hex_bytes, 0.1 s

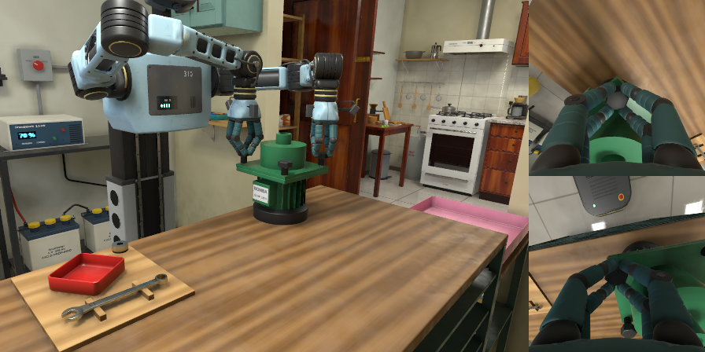R -49 187 994, 0 100 0, 82 0 58, 0, tips 20 -5 131, 19 10 131, -19 8 131, -19 -10 130. L 162 186 994, 1 100 0, 5 0 -100, 5, tips 19 13 131, 19 -9 132, -19 -12 131, -19 10 132. Base. Camera 1253, 1 25 97, 100 -3 0

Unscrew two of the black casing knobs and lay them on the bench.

7FF7FA7FB803809524FFF8008008008008008008008008008008008008008008007F47E952AFFF8007A37CC80088479880087A7A580077C799800800800
